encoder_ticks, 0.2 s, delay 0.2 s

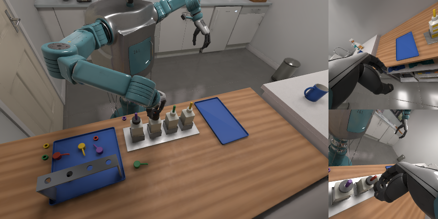R joints 117 59 -111 75 137 -82 -79, 494 -337 230, 0 0 -100, -3 100 0, 30, tips 15 23 124, 24 68 125, 6 69 125. L joints 143 66 -114 140 80 -76 74, 401 238 278, 0 0 -100, -100 1 0, 46, tips 15 -16 124, 23 -77 125, 6 -77 126. Torso joints 309. Base. Camera 719 -676 710, -32 59 -75, 82 57 10
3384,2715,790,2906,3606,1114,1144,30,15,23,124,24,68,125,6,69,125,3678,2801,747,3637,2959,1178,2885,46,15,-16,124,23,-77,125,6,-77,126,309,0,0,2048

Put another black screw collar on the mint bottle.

3312,2470,841,2719,3641,973,949,16,16,34,122,23,64,124,6,62,123,3679,2801,748,3636,2961,1178,2884,45,15,-16,124,23,-77,125,6,-77,126,309,0,0,2048
